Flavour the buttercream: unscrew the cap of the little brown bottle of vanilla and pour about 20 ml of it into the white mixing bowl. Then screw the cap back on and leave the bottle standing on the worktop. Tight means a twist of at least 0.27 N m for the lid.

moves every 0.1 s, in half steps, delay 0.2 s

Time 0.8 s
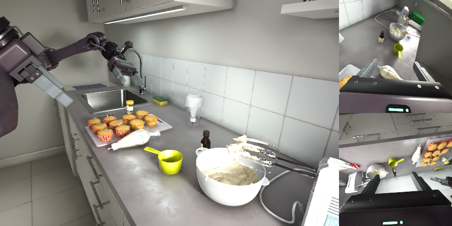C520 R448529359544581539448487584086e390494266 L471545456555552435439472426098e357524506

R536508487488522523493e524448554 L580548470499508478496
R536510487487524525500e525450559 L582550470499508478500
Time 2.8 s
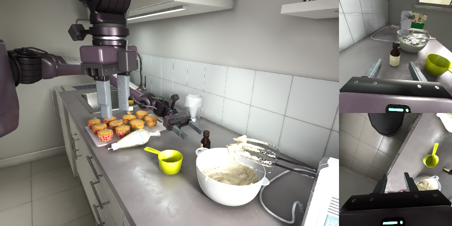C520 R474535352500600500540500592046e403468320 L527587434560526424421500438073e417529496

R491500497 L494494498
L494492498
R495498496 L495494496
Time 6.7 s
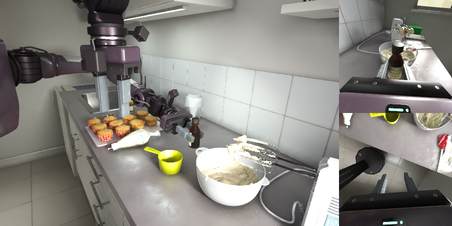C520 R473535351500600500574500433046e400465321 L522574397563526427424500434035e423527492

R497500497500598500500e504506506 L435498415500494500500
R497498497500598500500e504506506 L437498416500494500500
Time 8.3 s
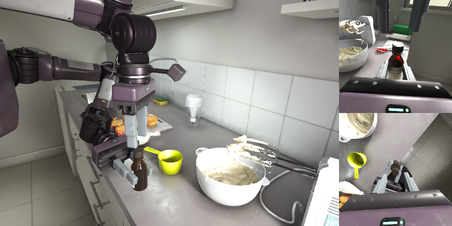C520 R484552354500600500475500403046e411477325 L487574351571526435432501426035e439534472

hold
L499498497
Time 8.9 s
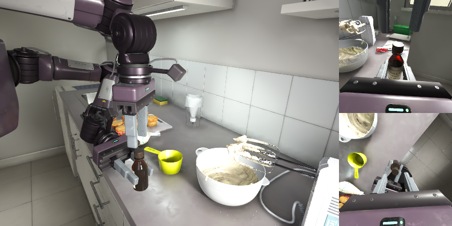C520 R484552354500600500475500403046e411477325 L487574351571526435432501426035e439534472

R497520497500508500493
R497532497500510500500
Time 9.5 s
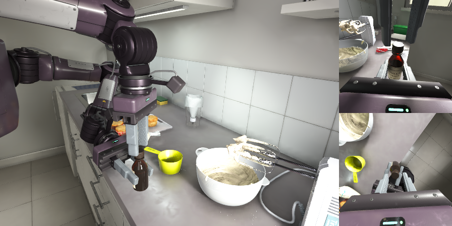C520 R484559354500600500468500405038e414481321 L488574351571526435432501426035e439534472

hold
R496498499
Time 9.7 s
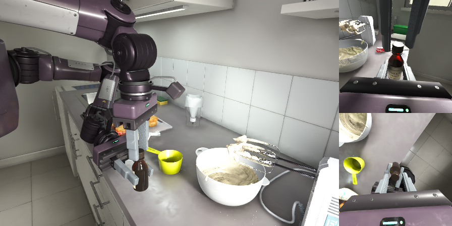C520 R485561353500600500467500406038e414481321 L487574351571526435432501426035e439534472

R496498499500500500462
hold
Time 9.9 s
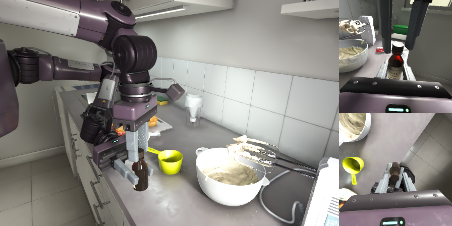C520 R484561354500600500467500406038e414481321 L487574351571526435432501426035e439534472

hold
hold
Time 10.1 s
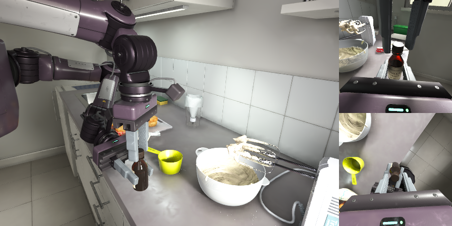C520 R484561354500600500467500406038e414481322 L487574351571526435432501426035e439534472

hold
hold
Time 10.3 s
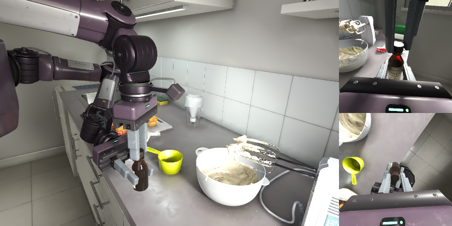C520 R484561354500600500467500406021e414481322 L487574351571526435432501426035e439534472

hold
hold
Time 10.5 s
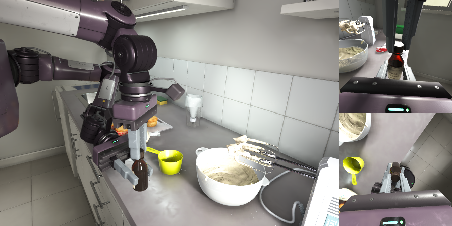C520 R484561354500600500467500406021e414481322 L487574351571526435432501426035e439534472

R497498497501482498500
R497498497500458500500
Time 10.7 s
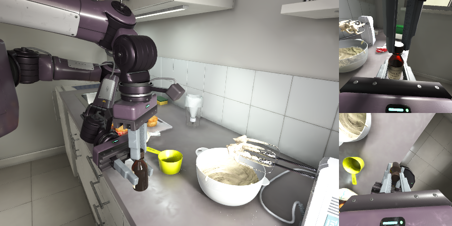C520 R484561354500600500467500406021e414481322 L487574351571526435432501426035e439534472

R495498496500426500500
R495498496500402500500
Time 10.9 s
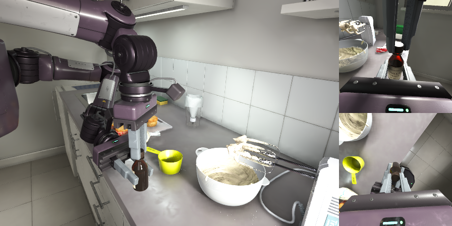C520 R485561354500600500475500403021e414481322 L488574351572526436433501426035e439534472

R495496496500392500500
R496496499500392500500e497498509
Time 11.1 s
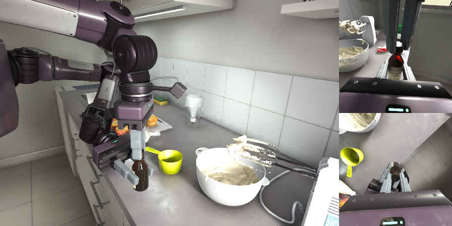C520 R485561354500600500506500400021e412479322 L488574351572526436433501426035e439534472

R496496499500394500500e504506506
R497498497500394500500e505508504
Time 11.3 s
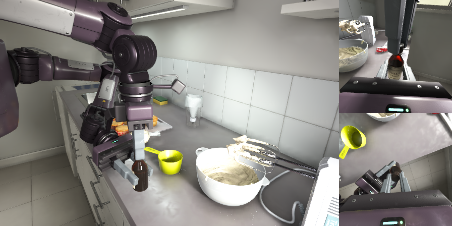C520 R484561354500600500546500411021e411477323 L487574351571526435432501426035e439534472

R495498496500394500500e503506503
R495496496499394502500
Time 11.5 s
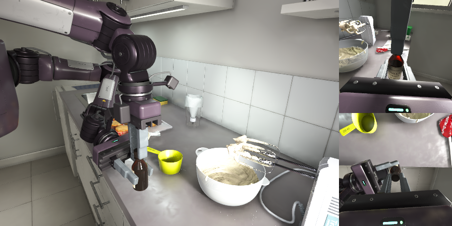C520 R485560354501600500577499436021e412478323 L487574351571526435432501426035e439534472

R494496498499394502500e503502509
R494496498499392502500e507508504
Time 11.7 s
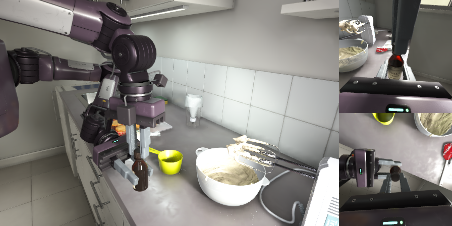C520 R485561353501600500596499471021e411477323 L487574351571526435432501426035e439534472

R494498498501392503500e506508506
R495498496499394502500e503506509
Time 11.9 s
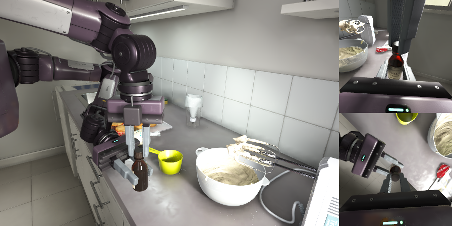C520 R484560354501600500599499511021e411477323 L487574351571526435432500426035e439534472

R495496496499394502500e501504511 L498500499
R494496498499394502500e503502511
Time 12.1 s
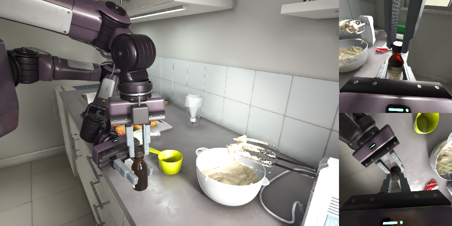C520 R485560354501600500587499550021e411477323 L487574351571526435432500426035e439534472

R494496498499394502500e503504511
R495496496499394502500e505506510
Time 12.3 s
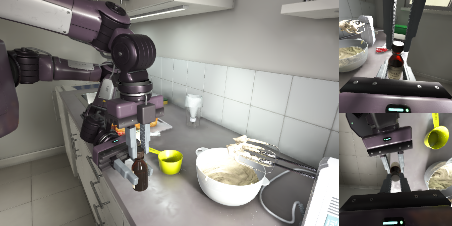C520 R485560354501600500560499580021e411477323 L487574351571526435432500426035e439534472

R495496496497394501500e505506510
R496496494497394501500e504506512
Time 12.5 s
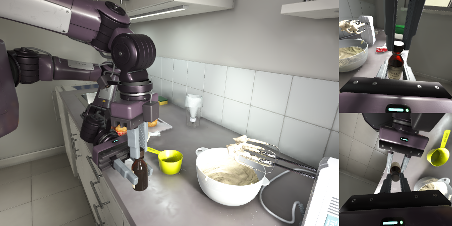C520 R484560354501600501524499597021e411477323 L487574351571526435432500426035e439534472

R495496496499394502500
R495496496497394501500e500502513
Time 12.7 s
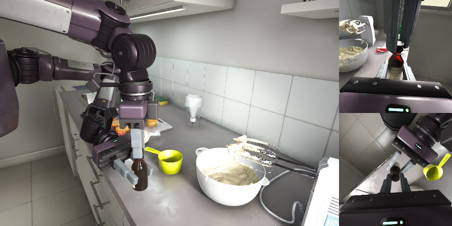C520 R485560354501600501484500599021e411477323 L487574351571525434432500426035e439534472

R495494496498394499500e505506510
R495496496497394501500e504508508
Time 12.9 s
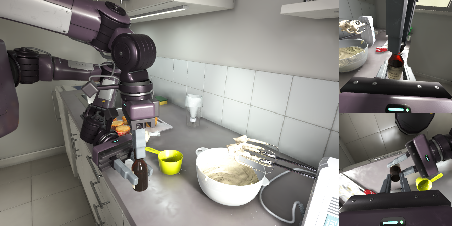C520 R485560354500600501446499584021e411476323 L487574351571525434432500426035e439534472

R496496494498394499500e503502511
R497496495498398499500e503502511
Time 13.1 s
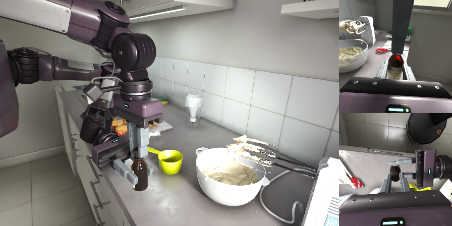C520 R484560354500600501418500557021e411477323 L487574351571525434432500426035e439534472

R495492496498422499500
R495492496500452500500e504504508
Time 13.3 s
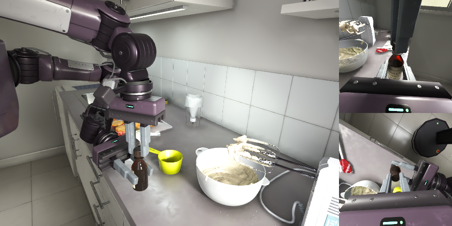C520 R484560354500600501402500520021e411476323 L487575351571526435432501426035e439534472

R497496497500476500500e508510507
R497498497
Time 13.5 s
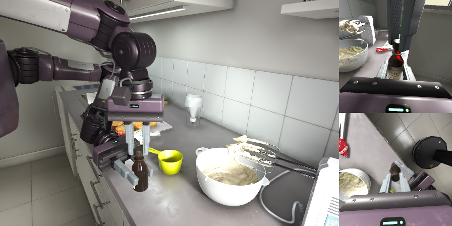C520 R484559354500600500400500494021e410476323 L487574351571526435432501426035e439534472

hold
hold
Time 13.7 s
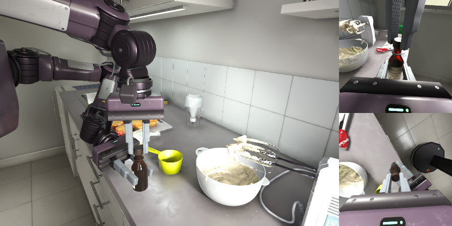C520 R484559354500600500401500488021e410476323 L487575351571526435432501426035e439534472

R494494498500496500500
R496488499500492500500
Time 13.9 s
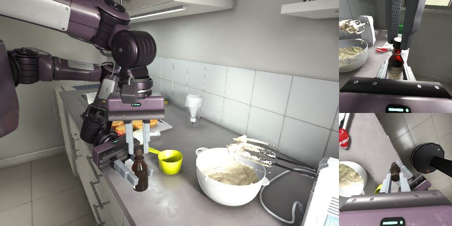C520 R484559354500600500401500488021e410476323 L487575351571526435432501426035e439534472

R497476497500482500500
R497468497500474500500
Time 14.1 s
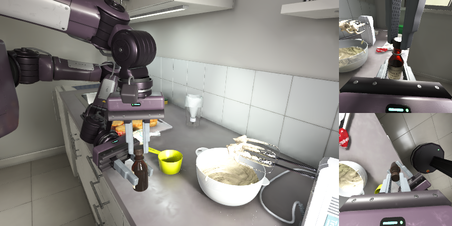C520 R484558353500600500401500485021e410475324 L487574351571526435432501426035e439534472

R494464494500470500500
R491464491500470500500
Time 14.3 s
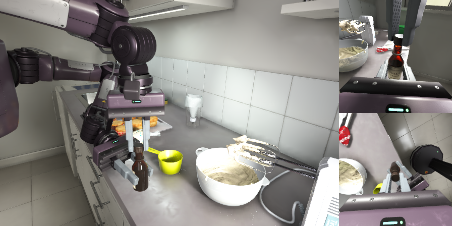C520 R484555353500600500403500477021e408474325 L488575351571526435432501426035e439534472

R489468484500468500500 L501494498497500503500
R487474475500468500500 L508490501495498509500
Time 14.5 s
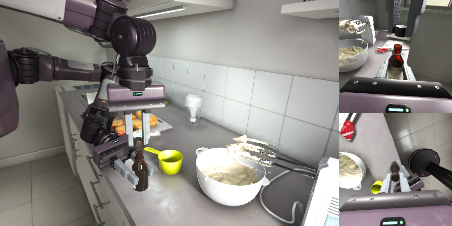C520 R484551353500600500406500466021e406471326 L487574351571526435432501426035e439534472

R485484468500470500500 L517486506493498515500
R484490465500472500500 L525480508489496520500
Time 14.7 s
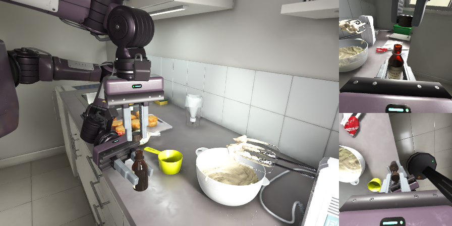C520 R483548351500600500411500455021e404469325 L488574351571526435433498426035e439534473

R484494473500478500500 L532476511485494525500
R487496483500486500500 L537474510484494528500
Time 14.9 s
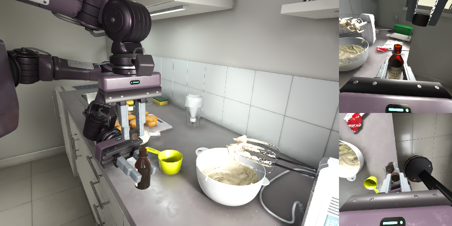C520 R482547347500600500417500445021e402467323 L491572352570528434434491426035e438533474

R493498489500494500500 L538478513484496530500
L540482513484496530500
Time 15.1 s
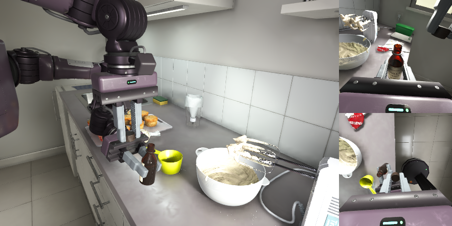C520 R480546345500600500421500439021e401466322 L494570353568531434437480425035e437531476

L540490513484494530500
L540494511484494530500e506488496
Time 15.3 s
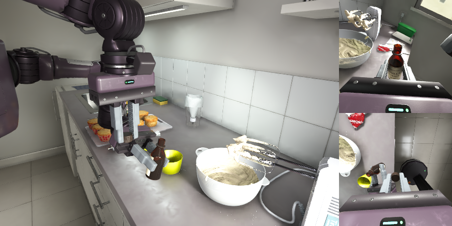C520 R480546344500600500422500437021e400466321 L499568355566535433441468426035e437530476

L542498512484494528500e507492492
R496498499 L542498512484494528500
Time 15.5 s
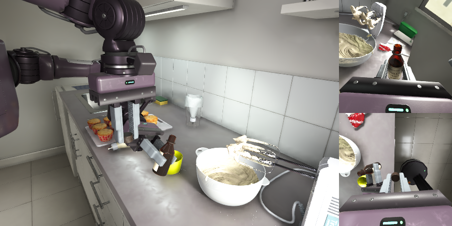C520 R480546344500600500422500438021e400466321 L504567356563539432447457427035e437529476

L542500512484494530500
L542498512484494528500
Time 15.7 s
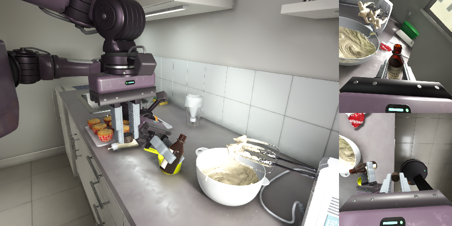C520 R480546344500600500422500438021e400466321 L509567358560541431454447429035e438529475

L542498514484494528500
L540498513484494528500
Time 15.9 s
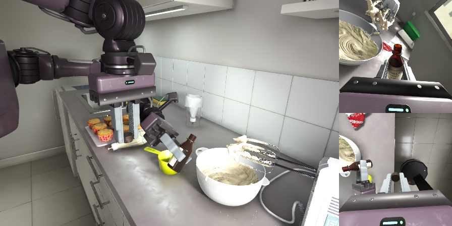C520 R480546344500600500422500438021e400466321 L514567359556543430463438431035e439529474

L537500510484496528500
L535498509484494528500
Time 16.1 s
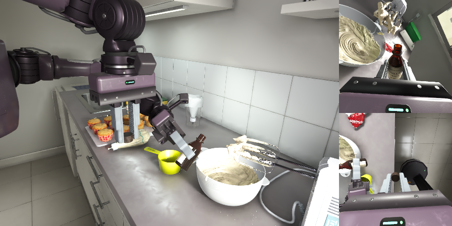C520 R480546344500600500422500438021e400466322 L519568361553545428472430435035e439530473

L529498508485494527500
L521498507488496523500
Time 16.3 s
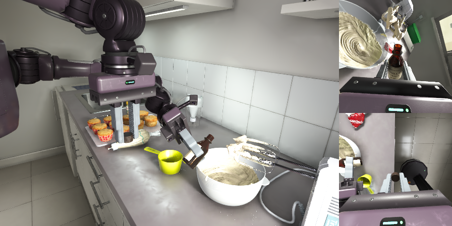C520 R480546344500600500422500438021e400466321 L523568362549547426481423439035e441530471

L511498504492498516500
L506496502495498509500
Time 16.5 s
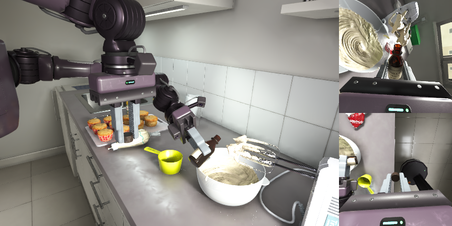C520 R480546344500600500422500438021e400466321 L527568363546547425490418443035e441531469

hold
hold
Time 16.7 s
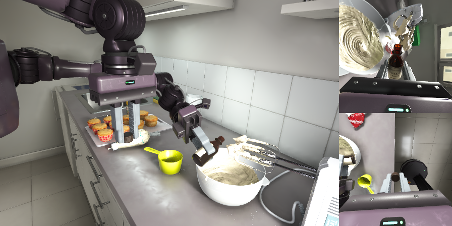C520 R480546344500600500422500438021e400466321 L528568363544548424495417445035e442531468

L496498499500500500500
hold
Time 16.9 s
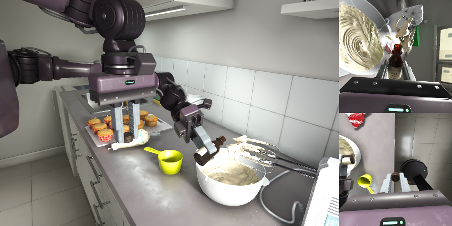C520 R480546344500600500422500438021e400466321 L528568364544548424496416446035e442531468

hold
hold
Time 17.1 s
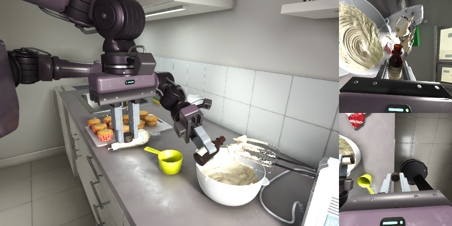C520 R480546344500600500422500438021e400466321 L528568364544548424496416446035e442531468

hold
hold
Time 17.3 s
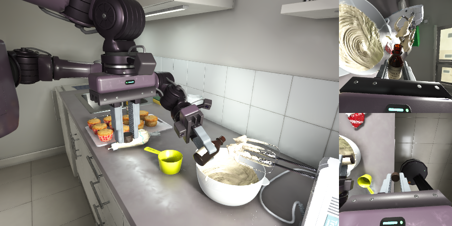C520 R480546344500600500422500438021e400466321 L528568364544548424496416446035e442531468

hold
hold
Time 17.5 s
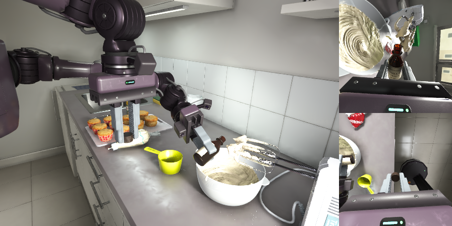C520 R480546344500600500422500438021e400466321 L528568364544548424496416446035e442531468

L495500496492500512500
L493500496484500524500
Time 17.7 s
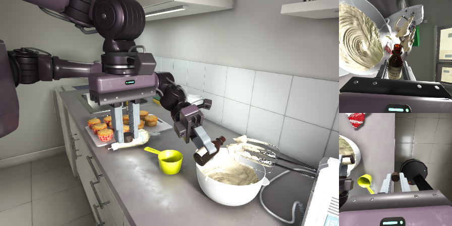C520 R480546344500600500422500438021e400466321 L528568364544548424496416446035e442531468

L493502496480500527500
L495500496480500527500
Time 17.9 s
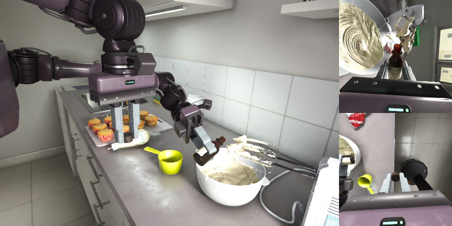C520 R480546344500600500422500438021e400466321 L528568363541547422502414449035e442532468

L495498496482500523500
L496492499485500518500
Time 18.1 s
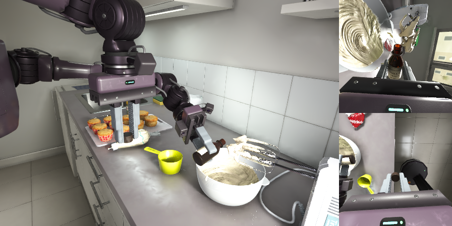C520 R480546344500600500422500438021e400466321 L528569363536545418511411456035e442533467

L496492499491500514500
L496492499492500510500
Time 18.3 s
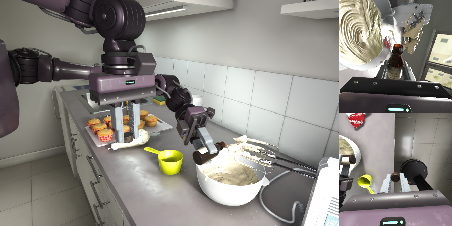C520 R480546344500600500422500438021e400466321 L528568363532543415519410462035e442535466

L496492499493500508500
L498494499493500508500
